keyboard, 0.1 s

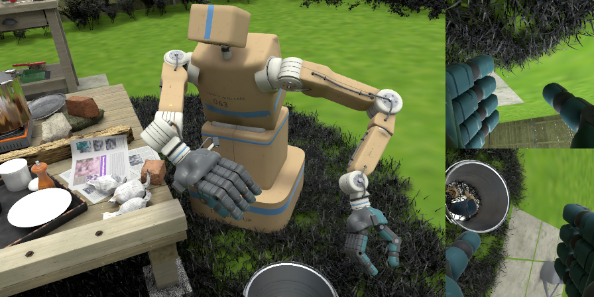R -18 618 745, 67 68 -29, 46 -69 -56, 109, tips 0 -69 181, 43 66 184, 14 66 184, -14 66 184, -43 66 184. L 441 946 815, 20 73 -65, 98 -10 18, 63, tips 0 46 181, 43 -43 183, 14 -43 183, -14 -43 183, -43 -43 183. Camera 1217, -4 51 86, 100 7 0

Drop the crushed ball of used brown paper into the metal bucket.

esc
